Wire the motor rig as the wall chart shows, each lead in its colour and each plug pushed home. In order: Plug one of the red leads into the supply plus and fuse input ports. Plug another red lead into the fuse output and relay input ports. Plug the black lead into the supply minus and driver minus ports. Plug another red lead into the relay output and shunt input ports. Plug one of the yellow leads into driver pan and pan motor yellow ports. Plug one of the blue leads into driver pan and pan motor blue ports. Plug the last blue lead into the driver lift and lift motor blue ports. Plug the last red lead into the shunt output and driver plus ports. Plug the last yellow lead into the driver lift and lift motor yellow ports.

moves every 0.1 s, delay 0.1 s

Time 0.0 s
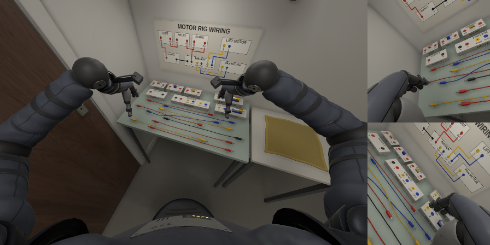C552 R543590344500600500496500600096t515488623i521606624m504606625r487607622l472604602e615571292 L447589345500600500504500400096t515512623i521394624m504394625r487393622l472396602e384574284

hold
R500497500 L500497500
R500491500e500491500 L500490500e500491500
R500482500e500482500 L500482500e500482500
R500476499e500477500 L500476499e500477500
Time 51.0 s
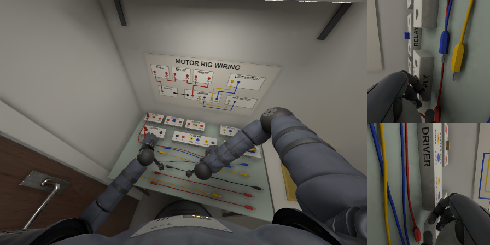C552 R548663318570571507490500600004t518533606i518561607m506543574r490540566l479539559e577580312 L446665340439571536449500414006t517468606i518438608m506457574r490460566l478461560e417629237

R499506499500508500500 L500507500
R499507499500507500500 L500506500
R499509499500506500500t500504500i500496500 L500506500t500496500i500504500
R499510500500504500500t500505500i500495500 L500505500t500495500i500505500
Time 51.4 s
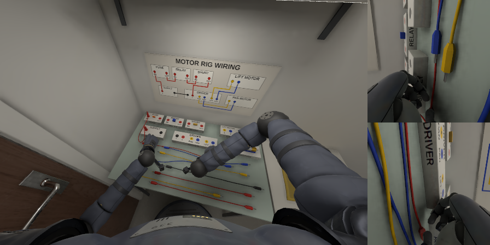C552 R548666317571571498503500600004t518533607i518561608m506543574r490540566l479539560e575583311 L446668340439571536449500414005t517468606i518438608m506457574r490460566l478461560e418629237

R500510500i501495500 L500504500
R500507500i501495500 Li501505500
Ri501495500 Li500505500
Rt500501500i500495500 L500503499t500499500
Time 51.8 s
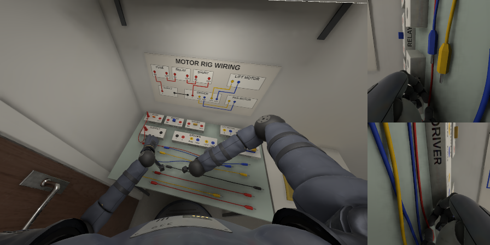C552 R548668317571570497505499600000t517537606i519556608m506543574r490540566l479539560e574585311 L446669341439571536449500414000t517463606i519443608m506457574r490460566l478461560e418629237

Rt500502500i500495500 Lt500498500i501505500
Rt500501499i500497499 Lt500497500i501505500
Rt501503498i501495498m500500498r500500498l500500498 L499503499t500496500
Ri501495497m500500497r500500497 Lt500495500i500505499
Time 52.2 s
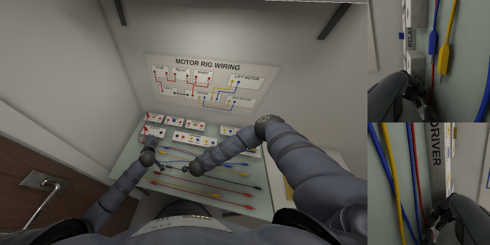C552 R548668317571571497505499600000t517538606i519554608m506543574r490540566l478539559e574585311 L446668341439571536449501414000t517462607i519447608m506457574r490460566l478461560e418629237

Rt501503498m500500497l501500497 L499503499
R499497498m500500497r500500497 L499498498499498500500t500499499i500502499
R499491498m500500497r500500497l501501498 L500492498499495500500t501496497i501505497m500500499r500500499l501500499
R498483499m500500497l500501498 L501484498500493500500t501493495i501507495m500500497r500500497l501500497
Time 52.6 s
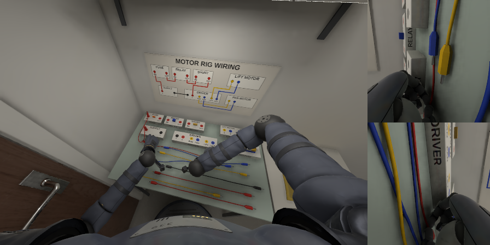C552 R547667316571571497504500600000t518538606i519553607m507543570r490540562l479539556e575584310 L446667340438571534452500412000t517461607i519447608m506457574r490460566l479461560e419630237

R498480498t500503499i501497499m500500497r500501498l500501498e501489504 L502480498500492500500t501494497i501506497
R498482498t500502499m500501498r500501498e500489504 L502482498500493501500t501496498i501504498m500500497r500500497l501500497
R498487499 L501487498500495501500m500500497r500500497l500500498
Ri500497499 L500493499m500500497l500500498
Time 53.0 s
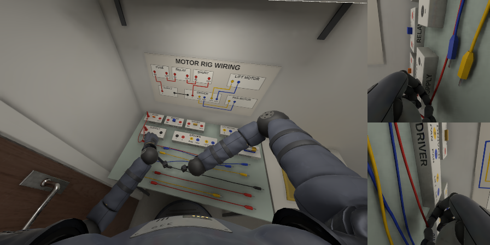C552 R546660316571571497504500600000t518538606i520553608m507544567r490541560l479540554e575581312 L447660339435571528461500408000t517461607i519447608m507457570r490460562l479461556e423631238

R499498499 L500497500500499500500m500500497r500499498l500499498
hold
Rt500503499
Lr500499499
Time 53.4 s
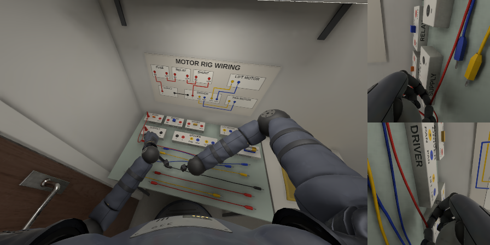C552 R546659316571571497504500600000t518537606i519552608m507544567r490541560l479540554e575580312 L447659339435571527462500408000t517461607i519447608m507457567r490459560l479460554e424631238

hold
Lm500499500
hold
hold
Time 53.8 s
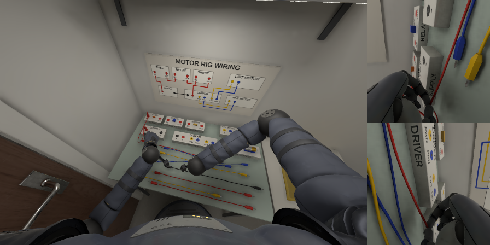C552 R546659316571571497504500600000t518538606i519552608m507544567r490541560l479540554e575580312 L447659339435571527462500408000t517461607i519447608m507456567r490459559l479460554e424631238

hold
R497497502501500504500t500504498i501496498 L500497501500499498500t501495497i501505497
R494493504501501507500 L500493503499499495500t501492496i501507496m500500499l500499499
R491488507501502511500 L499488505499498491500t501491495i501508495m500500498r499499498l500499498
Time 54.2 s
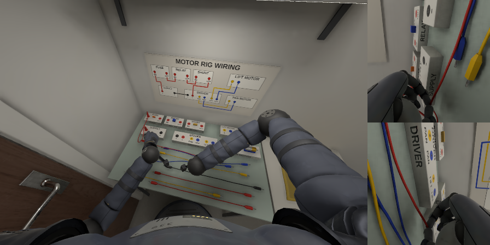C552 R545658316568573497504499600000t518538606i519552608m507544567r490541560l479540554e577579312 L447659339436572526462500407000t517461607i519447608m507456567r490459559l479460554e424631239

R488484508502502515500m500500501 L498484506498497488500m500500497
R485483510503501518500t500505498 L498482507497496486500r500499498l500499498
R485482510503501519500e519485498 L498480508497496484500m500499498r500499498
R485482510502502519500e520485497 L498479507497496484500
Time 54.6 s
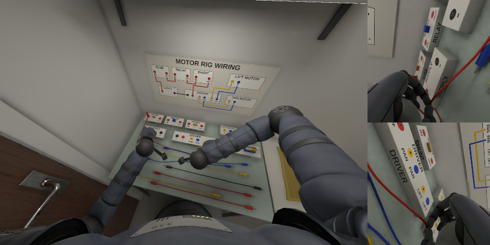C552 R538651321547588499507497600000t518538607i520552608m507544568r490541560l479540554e585573312 L447651342452585520468505405000t517461607i519448608m507455564r490457557l478458552e424631243

R485482510502502519500e520488495 L498479507497496484500
R484482511503502519500e520490494 L498480508497496484500
R484482511503502519500e520492493 L498481509497496484500
R483482511503502520500e520493492 L498481509497496484500
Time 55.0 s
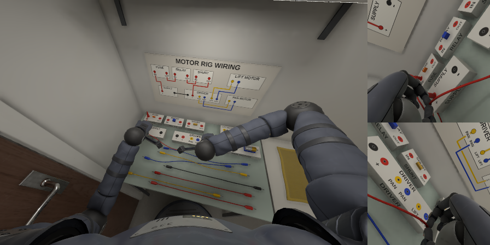C552 R531645325523597501511497599000t518538607i520552608m507544568r490541560l479540554e593569309 L447644345470594515474507404000t517461607i519448608m507455563r490457556l478458551e425630248

R482483511502502520500 L498481509497496484500
R478483513502502519500 L497482509497496484500
R473483515503502519500 L496484510497496484500
R466483518503502518500e496501502 L496486510497496484500
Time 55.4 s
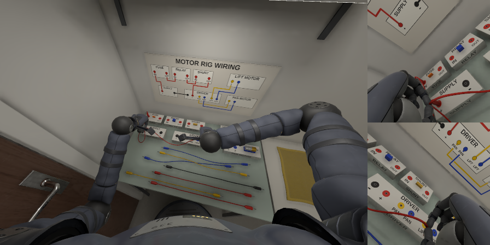C552 R519636331491600505515497599000t518538607i520552608m507544568r490541560l479540554e598568307 L446635349496600509482508402000t517461607i519448608m507455563r490457556l478458551e426629255

R460484520502501517500e487503506 L497486510498496484500
R455485522502501514500r500500501e478504511 L497486511498496484500e494494514
R452488522502501511500e470505513 L496487511497497484500e486492514
R451488522502501510500e467505513 L495488512497496484500e492493513
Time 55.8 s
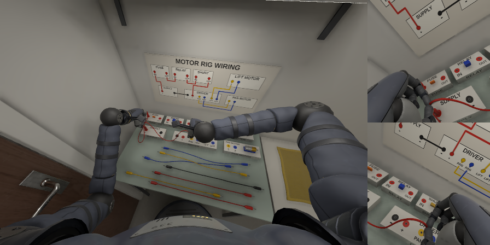C552 R500630340471595508518498598000t518538607i520552608m507544568r490541560l479540554e589570311 L446629354519598505490507401000t517461607i519448608m507455563r490457556l478458551e424626261

R451489521502501510500l500500501e466506511 L496489512497496484500
R452489521502501510500m500499501e466506509 L499491513497496484500
R452489522501501510500e465506508 L500492515497496484500e499494512
R452490522501501510500r500500501e464506506 L502496517497496484500e494493511
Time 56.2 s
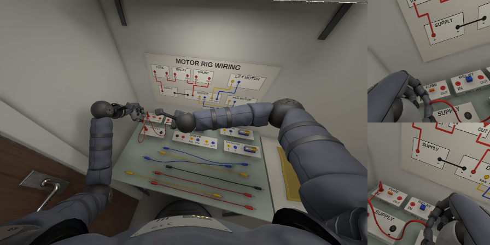C552 R481626349459591510519498598000t518538607i520552608m507544568r490541561l478540555e574572315 L446626359539592503496505400000t517461607i519448608m507455563r490457556l478458551e425624266

R454492523502501510500m500500501e465506504 L502501520498496485500e499494511
R464500529502501510500l501499501e473509501 L507509524498497488500e504495511
R478511534502501509500e482513498 L513517526499498491500e501494512
R498521535502501508500m500500501e495515496 L517522527499498495500i502508495e503495512
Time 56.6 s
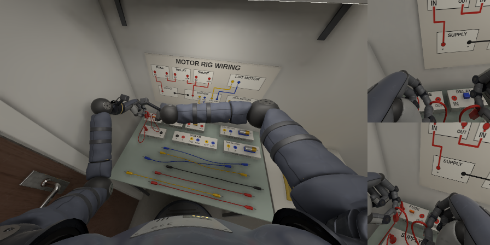C552 R463624360447584512521500598000t518538607i520552608m507544569r490541562l479540556e562575316 L449627368557582502501501400000t517461607i519448608m507455563r490457556l478458551e425621271

R514527533501501506500 L518525526500499497500t502489494i502510494e503494512
R521530531501501504500 L518525526500499497500t501488493i501511493e502492513
R522529529501500503500 L516524524500499497500t501486491i500512492e501491514
R519527525501500503500 L512521519t502485490i502514491e500492512
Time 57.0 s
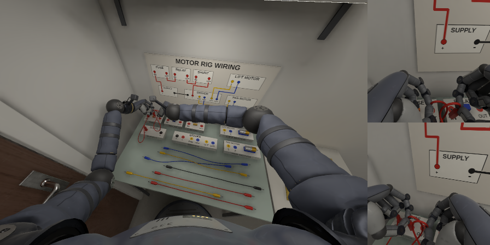C552 R468637376440579513521500598000t518538607i520552608m507543570r490541562l479540556e563581314 L457638381562578502503500400000t517460607i520448608m507455563r490457556l478458551e425618277

R515523521 L509519515t503483489i503515490e501494510
R510520514 L507515511501499500500e499495507
R507515509 L505512507t503483489e497495505
R504508504 L502507503t502485490i503513491m500500499e496497502
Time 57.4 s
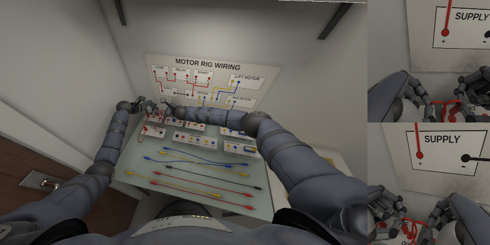C552 R472644382439578513521500598000t518538607i520552608m507543570r490541562l479540556e563584312 L460645385563578502504500400000t517460607i519448608m507455563r490457556l478458551e425615281

Rm500500499l500500499 Lt502489493i502509494l500500499e498499501
R500500500r500500499 L500500499t501491495i501507495
Rm500500498l500501499
Li502508495
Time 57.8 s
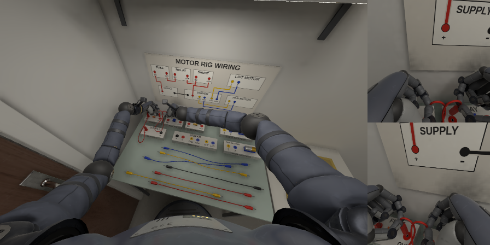C552 R473646383439578514522500598000t518538607i520552608m507544569r490541561l479540555e563585312 L460646386563578503504500400000t517460607i519448608m507455562r490457556l478458550e424615281

hold
hold
R501501499499500499500 L500501500
R501502498497500498500 L501502500
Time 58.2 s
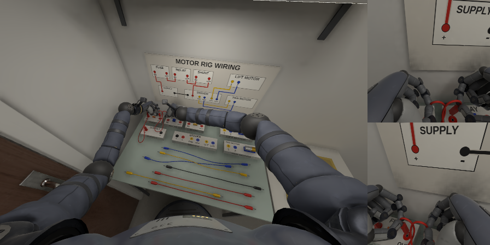C552 R473646383439578513522500598000t518538607i520552608m507543568r490541561l479540555e563585312 L460646386563578503504500400000t518460607i521448608m507455562r490457556l478458550e424615281

R501502498497500497500 L501503500
R501502498497500497500 L500503500
R501503498497500497500 L500502500
R501503498497500497500 L500501500
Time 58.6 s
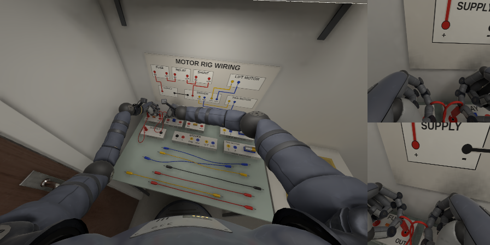C552 R474648382443581510522504598000t518538607i520552608m507543568r490541561l479540555e562583313 L460648386563578503504500400000t518460607i521448608m507455562r490457556l478458550e425615281

R501504499498500497500 L500501500
R501504500498500498500 L500502501
R501505501
R501504502 L500501501
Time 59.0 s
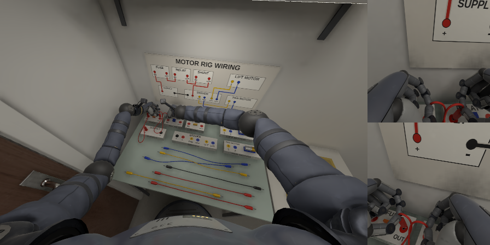C552 R474649382445583507522506597000t518538607i520552608m507543568r490541561l479540555e560583313 L460648386563578503504500400000t518460607i521448608m507455562r490457556l478458550e425615281

R501503501499500499500 L500501500
R500501501 L500501500
R499500500499500498500 L499502500
R499501500498500498500 L499502501
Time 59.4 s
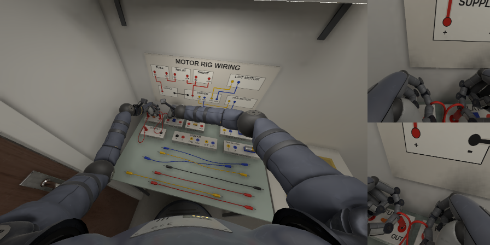C552 R474650382446584506522507597000t518538607i520552608m507543568r490541561l479540555e559583313 L460649387563578503504500400000t518460607i521448608m507455562r490457556l478458550e425615281

R499500501
R499500501498500499500 L500502500
R499500501498500498500
L500503499i500509495
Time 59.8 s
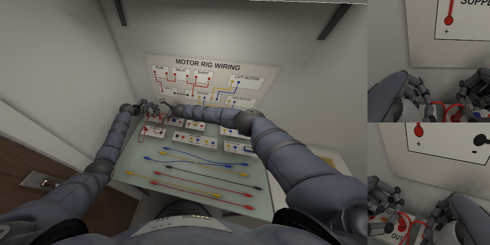C552 R474651383448585504522509597000t518538607i520552608m507543568r490541561l479540555e557582314 L460649387563578503504501400000t518460607i521448608m507455562r490457556l478458550e425615282

R499501501499500498500 L500503499500500499500t501489493i501510494
R499501501498500498500 Lt501488492i501511493
R499501501 L501504499t502486491i502513492
R500501501498500499500 Lt502484490i503514491
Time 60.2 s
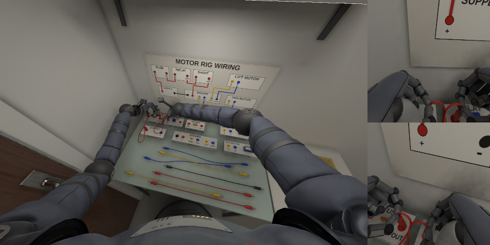C552 R474651383450587502522511597000t518538607i520552608m507543568r490541561l479540555e555581314 L460649387564577503504501400000t517460607i519448608m507455562r490457556l478458550e425615282

R500501501 L501504499500500500500t503483489i504515490
hold
hold
L499499499i503515490
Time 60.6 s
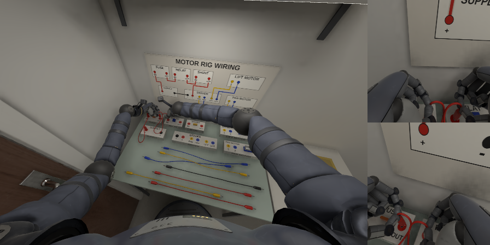C552 R474651383451587501522512597000t518538607i520552608m507543568r490541561l479540555e554581314 L460649387564577504504501400000t517460607i519448608m507455562r490457556l478458550e425615282

L498496498
L498498498
L498501498t502487492i502511493
L498503500t501491495i501507496
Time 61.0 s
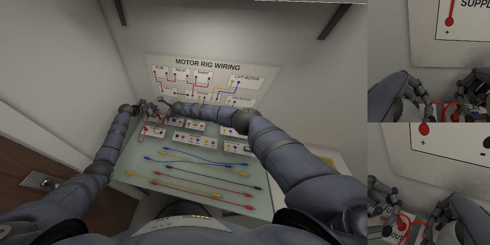C552 R474651383451587501522512597000t518538607i520552608m507543568r490541561l479540555e554581314 L459649386564577503504501400000t517460607i519448608m507455562r490457556l478458550e424615280

L499504502500500501500
hold
L501502501499501502500i502508495
hold
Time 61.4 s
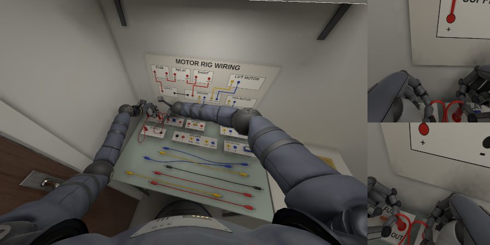C552 R474651383451587501522512597000t518538607i520552608m507543568r490541561l479540555e554581314 L459650386562578503504500400000t517461607i519448608m507455562r490457556l478458550e424615281

L501502500499500502500
L501502500499500502500
L501501500498500502500t501490494i501509494
L501501501498500502500t501488493i501510493
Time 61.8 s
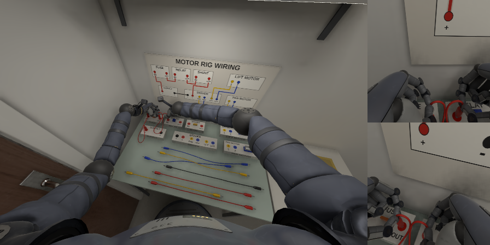C552 R474651383451587501522512597000t518538607i520552608m507543568r490541561l479540555e554581314 L459650386560580501504499400000t518461607i520448608m507455562r490457556l478458550e425614282

L502502501499500502500t502486491i502512492
L502502501499500502500t502485490i503513491
L501502500499500502500t502484489i503514490
L501502500499500502500t503483489i504515490
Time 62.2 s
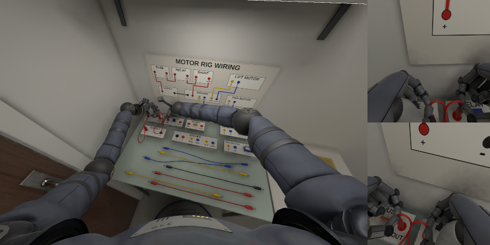C552 R474651383451587501522512597000t518538607i520552608m507543568r490541561l479540555e554581314 L460650387558582500504498400000t517460607i519448608m507455562r490457556l478458550e425614283

L501502500499500502500i503515490
hold
L501502500
hold
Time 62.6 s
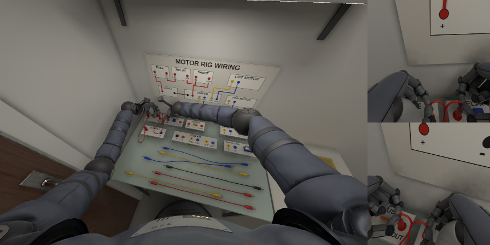C552 R474651383451587501522512597000t518538607i520552608m507543568r490541561l479540555e554581314 L460650387556583500504497400000t517460607i519448608m507455562r490457556l478458550e425614283

hold
R500505500 L501507500
R500510500 L501512500
R500514500 L501516500
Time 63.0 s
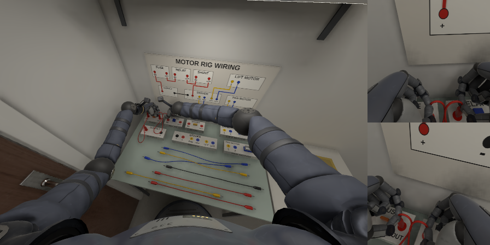C552 R473652383451587501522512597000t518538606i520552608m507543568r490541561l479540555e554582314 L460651387556583500504497400000t517460607i519448608m507455562r490457556l478458550e425614284

R499515501i500496498 L500516500
R500517500m500500501 L500518499
R500519500 L500521499
R500519501499501499500r500500501l500499501 L500518501
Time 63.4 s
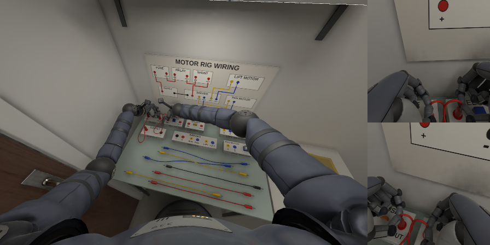C551 R473655384450587502522511597000t518538605i519552606m507543568r490541561l479540555e552584315 L460654388556583501504498400000t518461606i520449607m507455562r490457556l478458550e426614285

Rm500500501
hold
hold
R500508500 L499511500
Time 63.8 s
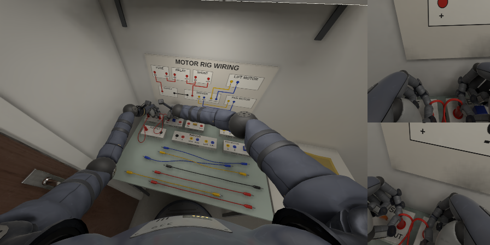C551 R473655385450587502523510597000t518538605i519552606m507543569r490541562l478539556e552584315 L460654389556583501504498400000t518461606i520449607m507455562r490457556l478458550e426614286

R500503500e502496503 L499505500
R499499501 L500500500
R499497500m500500501 L500497499t502483490i503514491m500500501l500500501
R500496499t500502499i500500499m500500502r500500501l501500501 L500498499t502489493i502508494m500501503r500501502
